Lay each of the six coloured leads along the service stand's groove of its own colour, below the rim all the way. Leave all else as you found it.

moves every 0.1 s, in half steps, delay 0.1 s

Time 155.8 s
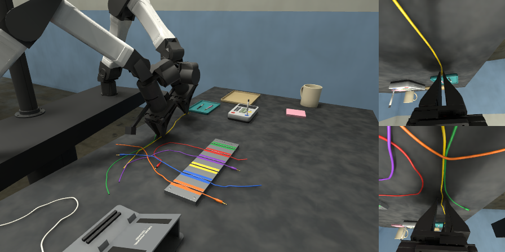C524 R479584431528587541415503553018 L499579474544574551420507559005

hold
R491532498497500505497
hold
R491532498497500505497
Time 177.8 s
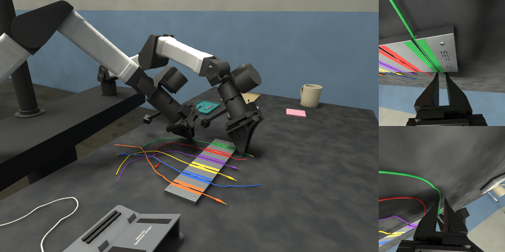C524 R505583426571569510538449577012 L543581401549571450560513579016

L506504501503488495500
L506510499505486495500
L504512497507486495500
L502516498506488497500
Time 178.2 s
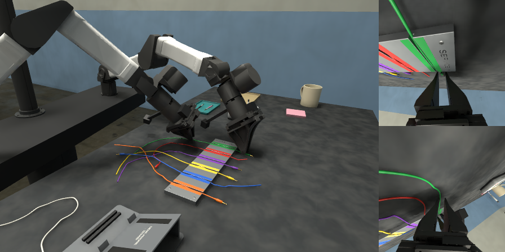C524 R505583426571569510538449577012 L544581401554571455556510582016

L500522500504492499500
L496528503504496501497
L496530503504498501496
hold
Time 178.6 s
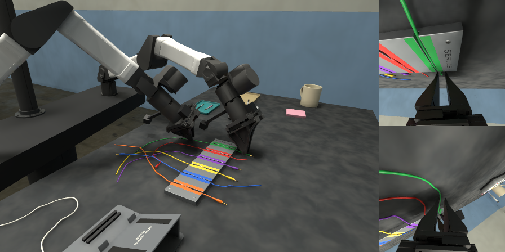C524 R505583426571569510538449577012 L544581401558571460551507585013

L494530501503498504497
hold
L494530501503500504497
hold
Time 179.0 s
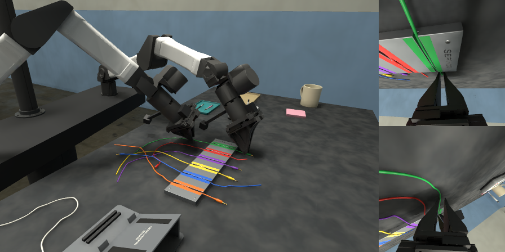C524 R505583426571569510538449577012 L544581401558571460551506586008

hold
L502520500495496505500
L510510498487492507500
L511508492478488512508
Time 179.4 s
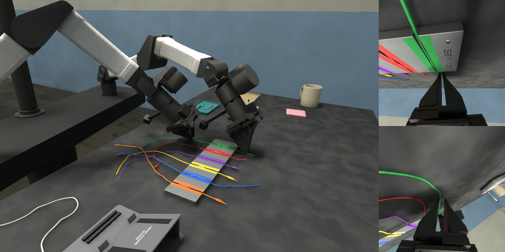C524 R505583426571569510538449577012 L545581401558571460550508586005

L517512493469484516500
L520520496465480519500
L522520498463478519500
L520520498465480517500
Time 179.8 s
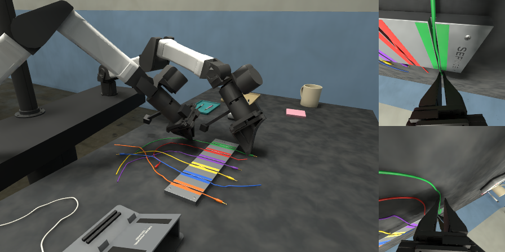C524 R505583426571569510538449577012 L547581399556568453540528587005

L518520497466482515500
L512520498474486511500
L506522501483490509500
L501522504493494507500
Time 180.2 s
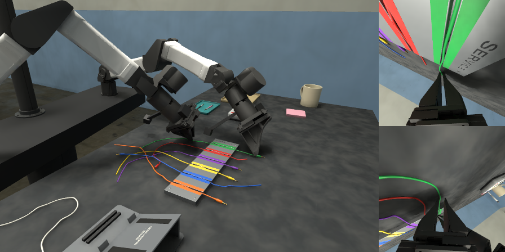C524 R505583426571569510538449577012 L551580398557561445528549583005

hold
hold
L501518504500498502500
L507512505498496502500
L511512506498494502500
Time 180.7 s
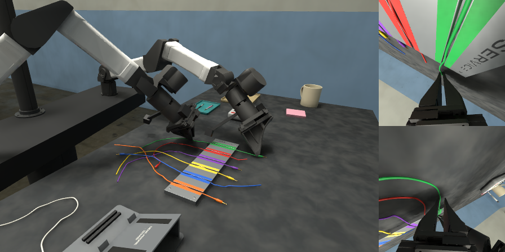C524 R505583426571569510538449578012 L552580398558559443524554581005

L518514507498492502500
L522512506496490503500
L522514508496490503500
L518514507
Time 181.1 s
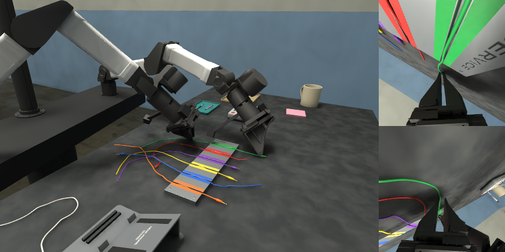C524 R505583426571569510538449578012 L554580398560558444522555580005

L511516506501494504500
hold
hold
hold
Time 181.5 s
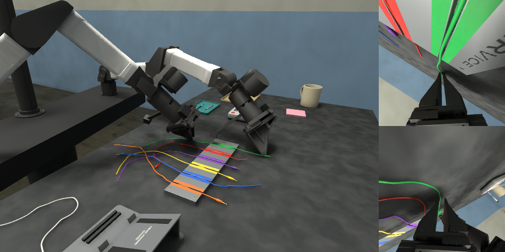C524 R505583426571569510538449578012 L558580398562556445519557580005

L501506504500498502500
L502500502500500500500
hold
L502502502500500500512
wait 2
L502510508
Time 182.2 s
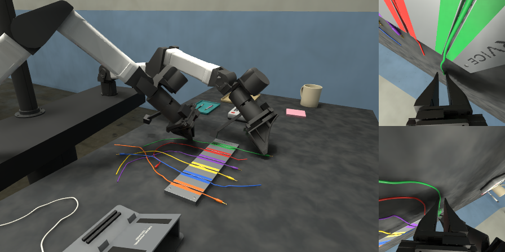C524 R505583426571569510538449578012 L558578398562555444520558579017

hold
hold
hold
hold
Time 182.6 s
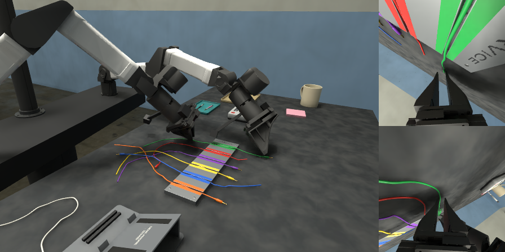C524 R505583426571569510538449578012 L558578398562555444520558579017

hold
R487498496497500505500 L498496511
R488482490 L496484513
R497452474492502502500 L495470517508498498500
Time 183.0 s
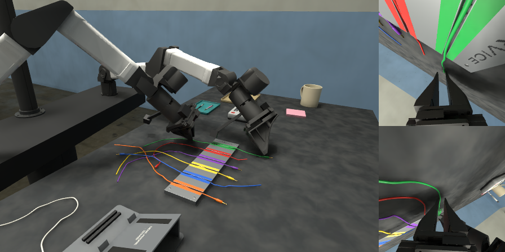C524 R505583426571570510538450578012 L557578398562556444520558579017

R512422457489500498500 L496460519513500493500
R529410419482502501500 L493458526522504488500
R541420384474504505531 L487466527532508486526
R534458359469504516500 L474474525540512488500
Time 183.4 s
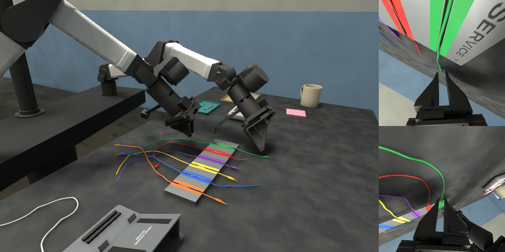C524 R506575418568573504540458581012 L555577401561560449521550584017

R517496346465502527500 L455484521547516493500
R501522347466500533500 L435494523553520498500
R483542352467500539500 L426496527553522502500
R472548369471498540500 L428490530548522505500
